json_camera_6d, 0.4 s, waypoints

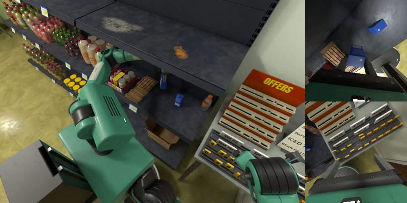R 332 239 506, 34 36 87, 54 68 -49, 110. L 77 -165 998, -1 59 81, 6 81 -59, 48. Base. Camera 916, 2 -59 -81
{"right": {"position": [0.332, 0.239, 0.506], "rotation": [0.772, -0.635, -0.037, 0.539, 0.684, -0.491], "gripper": 0.110}, "left": {"position": [0.077, -0.165, 0.998], "rotation": [0.998, -0.045, 0.049, 0.065, 0.806, -0.589], "gripper": 0.048}, "base": [0.000, 0.000, 0.000]}

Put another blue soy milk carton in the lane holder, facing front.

{"right": {"position": [0.332, 0.238, 0.506], "rotation": [0.772, -0.635, -0.037, 0.539, 0.684, -0.492], "gripper": 0.110}, "left": {"position": [-0.054, -0.219, 1.036], "rotation": [0.943, -0.260, 0.208, 0.333, 0.760, -0.558], "gripper": 0.044}, "base": [0.000, 0.000, 0.000]}
